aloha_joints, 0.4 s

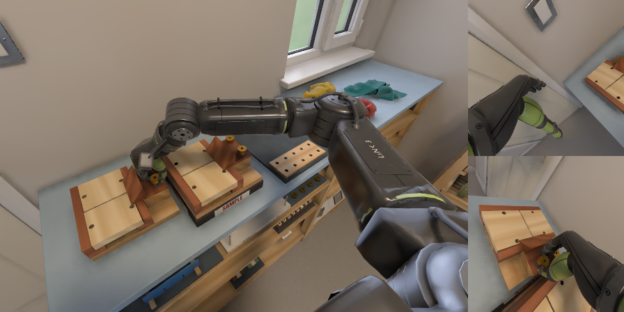R joints 86 32 -87 101 69 -57 30, 515 -15 99, 2 3 -100, 72 69 3, 19, tips 15 29 124, 24 62 126, 6 63 126, -10 43 56, -22 42 51. L joints 109 65 -73 102 83 -92 36, 479 331 318, 0 -1 -100, -100 0 0, 96, tips 15 12 123, 21 -106 124, 4 -106 125, -13 -107 122, -28 -104 102. Torso joints 345. Base. Camera 97 -36 519, 65 -33 -69, -45 -89 0
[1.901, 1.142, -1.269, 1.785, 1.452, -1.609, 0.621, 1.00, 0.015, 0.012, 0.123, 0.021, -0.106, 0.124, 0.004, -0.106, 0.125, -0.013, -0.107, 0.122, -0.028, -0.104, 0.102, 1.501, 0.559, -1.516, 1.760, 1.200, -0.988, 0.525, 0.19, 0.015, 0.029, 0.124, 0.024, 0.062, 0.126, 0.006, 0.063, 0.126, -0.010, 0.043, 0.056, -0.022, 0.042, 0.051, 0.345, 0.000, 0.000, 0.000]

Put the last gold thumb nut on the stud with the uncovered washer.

[1.900, 1.143, -1.269, 1.786, 1.452, -1.608, 0.621, 1.00, 0.015, 0.011, 0.123, 0.021, -0.106, 0.124, 0.004, -0.106, 0.125, -0.013, -0.107, 0.122, -0.028, -0.104, 0.102, 1.497, 0.561, -1.518, 1.763, 1.195, -0.984, 0.526, 0.04, 0.016, 0.040, 0.122, 0.023, 0.056, 0.124, 0.006, 0.057, 0.124, -0.010, 0.043, 0.056, -0.022, 0.042, 0.050, 0.345, 0.000, 0.000, 0.000]
